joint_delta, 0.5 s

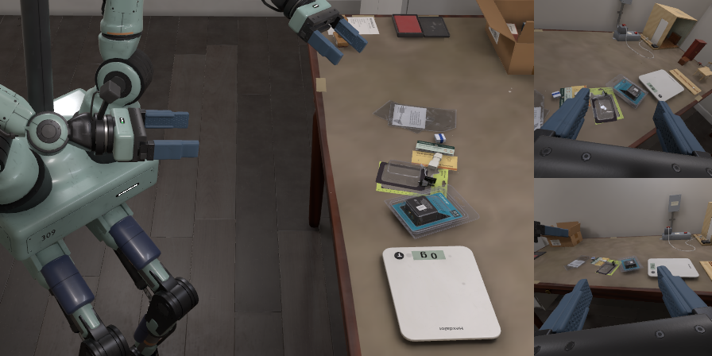R joints -40 -12 -21 132 99 31 37, 314 7 263, 53 83 -15, 85 -53 8, 86. L joints 32 -22 -11 119 80 36 79, 312 443 249, 92 5 -39, 11 -98 14, 84. Torso joints 166. Camera 1145 -688 1034, -53 57 -63, 72 69 2

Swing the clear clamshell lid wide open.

R514714492411658551382500 L489610752455616037560500
